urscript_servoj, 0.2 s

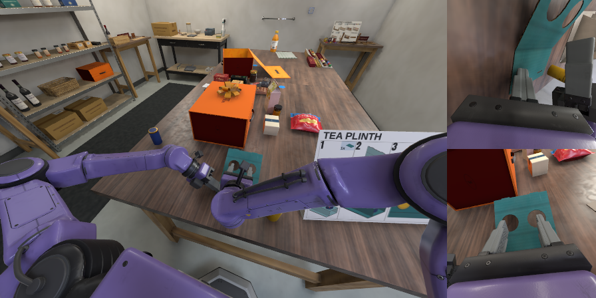R joints 130 -10 58 116 24 91 108, 467 86 74, 91 8 -40, 9 -100 0, 56. L joints 104 80 63 129 110 49 20, 396 144 15, 8 -75 -66, 5 -66 75, 0. Torso joints 705. Base. Camera 125 28 524, 66 25 -71, 35 -94 0
servoj([2.2711, -0.1728, 1.0114, 2.0192, 0.4259, 1.5869, 1.8882]) # right
rq_move(102) # right
servoj([1.8084, 1.4032, 1.0995, 2.2582, 1.9170, 0.8634, 0.3444]) # left
rq_move(255) # left
set_torso([0.705])
set_base([0.000, 0.000, 0.0000])

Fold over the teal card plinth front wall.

servoj([2.2652, -0.1674, 1.0175, 2.0080, 0.4396, 1.5822, 1.8794]) # right
servoj([1.8030, 1.3929, 1.0916, 2.2524, 1.9066, 0.8618, 0.3529]) # left
rq_move(254) # left
set_base([0.000, 0.000, -0.0001])
